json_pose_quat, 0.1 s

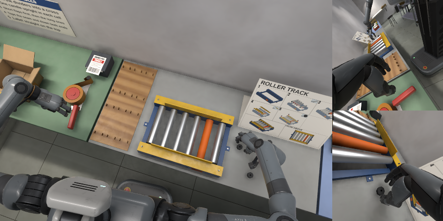R 460 -482 56, 0 -1 -100, 79 61 -1, 38, tips 16 19 123, 26 74 125, 6 74 125, -13 40 66. L 400 382 210, 1 0 -100, 0 100 0, 43, tips 17 -17 124, 26 -76 125, 6 -76 125, -13 -40 66. Base. Camera 121 -177 1221, 35 8 -93, 21 -98 -1
{"right": {"position": [0.460, -0.482, 0.056], "rotation": [0.001, 0.442, 0.897, -0.004], "gripper": 0.038, "thumb": [0.016, 0.019, 0.123], "index": [0.026, 0.074, 0.125], "middle": [0.006, 0.074, 0.125], "ring": [-0.013, 0.040, 0.066]}, "left": {"position": [0.400, 0.382, 0.210], "rotation": [0.003, 0.002, 1.000, 0.002], "gripper": 0.043, "thumb": [0.017, -0.017, 0.124], "index": [0.026, -0.076, 0.125], "middle": [0.006, -0.076, 0.125], "ring": [-0.013, -0.040, 0.066]}, "base": [0.000, 0.000, 0.000]}

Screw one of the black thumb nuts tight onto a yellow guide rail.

{"right": {"position": [0.460, -0.481, 0.051], "ring": [-0.013, 0.040, 0.067]}}
